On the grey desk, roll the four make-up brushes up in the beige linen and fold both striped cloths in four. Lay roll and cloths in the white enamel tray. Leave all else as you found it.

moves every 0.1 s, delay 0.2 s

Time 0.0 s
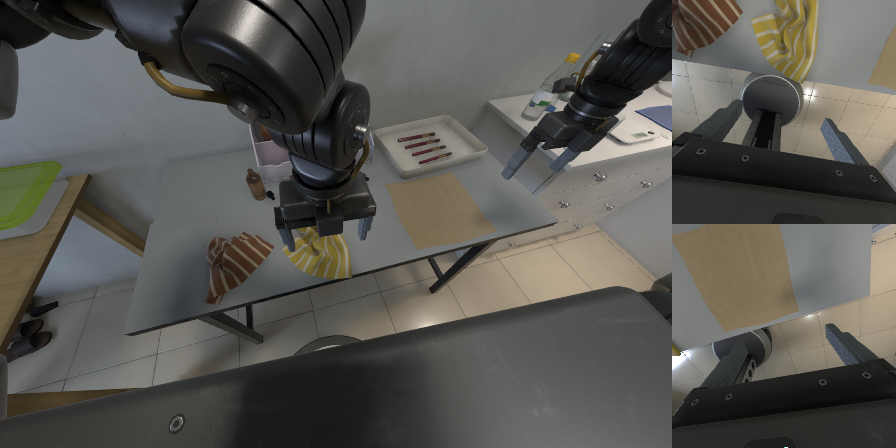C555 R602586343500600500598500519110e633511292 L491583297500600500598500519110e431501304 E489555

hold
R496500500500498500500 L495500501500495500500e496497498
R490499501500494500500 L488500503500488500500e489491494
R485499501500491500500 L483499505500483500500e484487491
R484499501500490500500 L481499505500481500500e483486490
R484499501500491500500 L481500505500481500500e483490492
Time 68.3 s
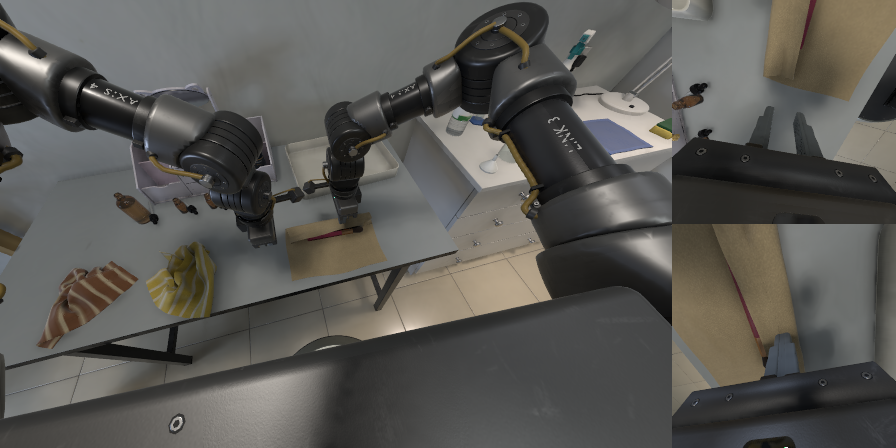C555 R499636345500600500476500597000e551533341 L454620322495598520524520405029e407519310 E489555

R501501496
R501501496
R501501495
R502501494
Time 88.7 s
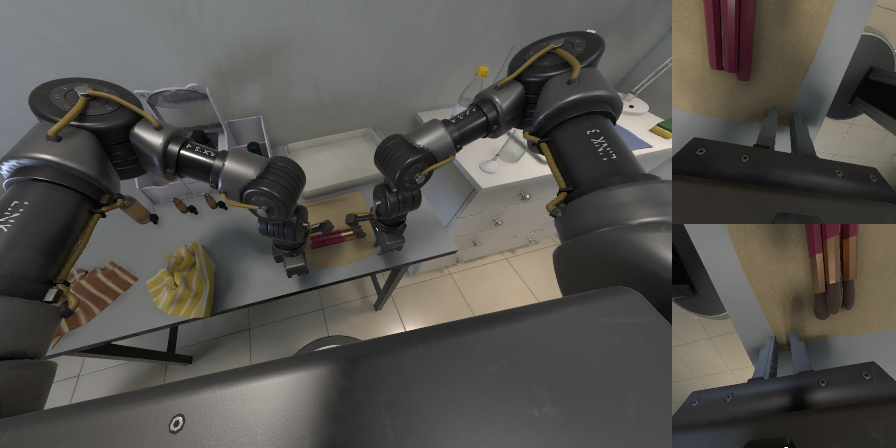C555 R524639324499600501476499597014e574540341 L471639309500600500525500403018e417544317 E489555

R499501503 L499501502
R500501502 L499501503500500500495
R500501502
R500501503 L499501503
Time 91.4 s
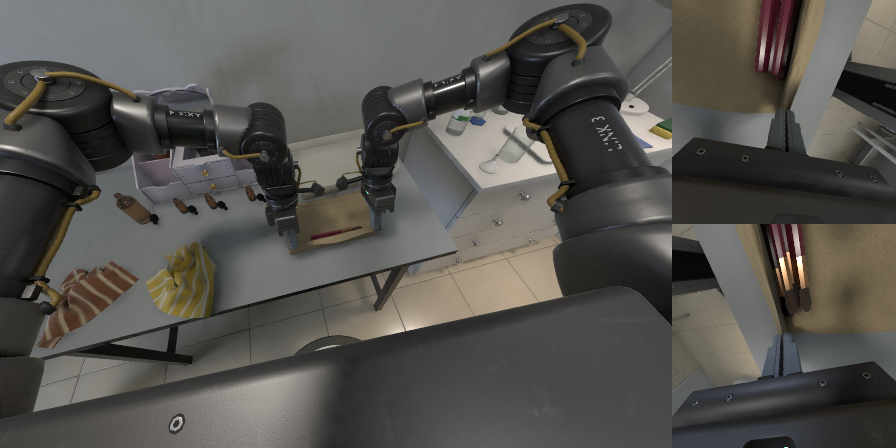C555 R522629336508595470477531592002e568533341 L468629321508595470523469408001e411540315 E489555

R498501509494500498500 L498502509494500499500e511497502
R498503508494500498500 L498504508494500499500e513498502
R498505508494500498500 L498505508494500498500e513500502
R499507508494500498500 L498506508493500499500
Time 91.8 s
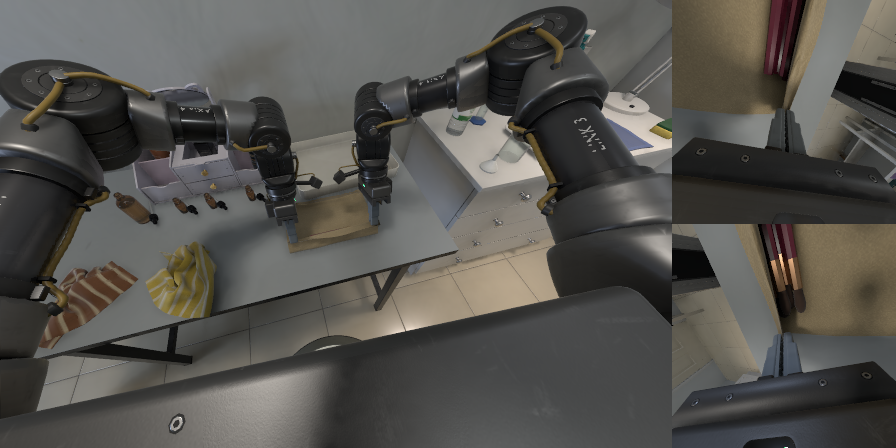C555 R521629339510592461478540589002e563534342 L467629324510591460522459411001e415540316 E489555

R498507507494500499500 L498506508493500499500
R499507506494500499500 L498507506494500499500
R499507506494500498500 L498507505494500498500
R499508505494500498500 L498508504494500499500
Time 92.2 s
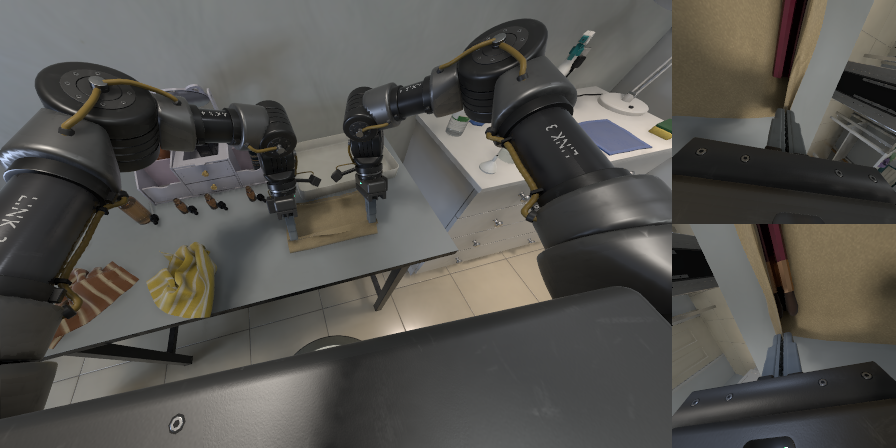C555 R520632342512587453479549585002e555538342 L466632328512587452521450416001e422541317 E489555

R498508504494500498500 L499508504495500499500
R500505502 L500505502497500499500
L500502501
hold
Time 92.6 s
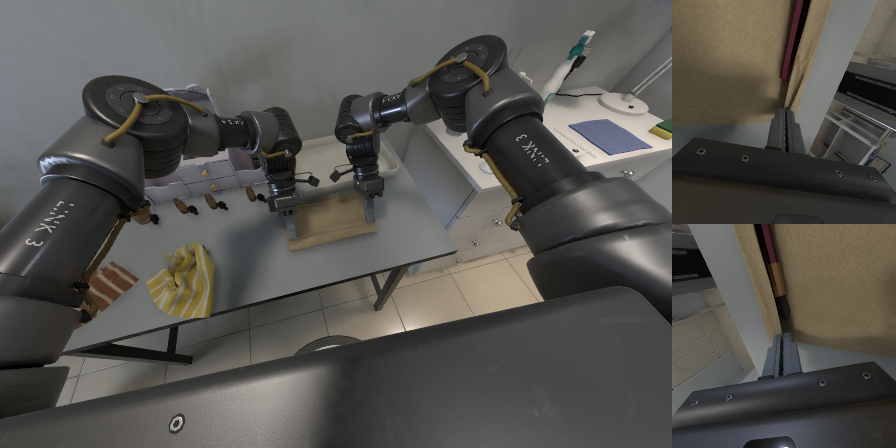C555 R519635344513583445480556580002e546542342 L466635330514582445520443420001e429545318 E489555

hold
hold
hold
R500503502 L499503501
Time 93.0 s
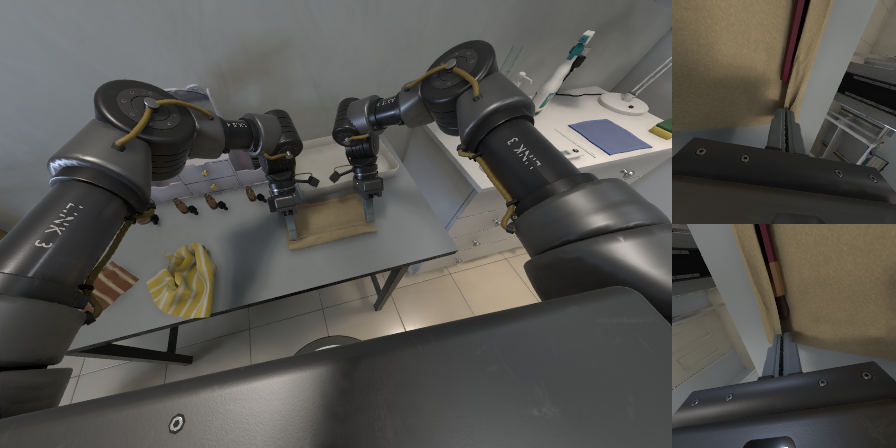C555 R519635345514582445480557580002e544543342 L465635330514582444519442421001e430546318 E489555

R499505503500500500507 L499505502500500500510
L499505502500500500508
R500502501
hold
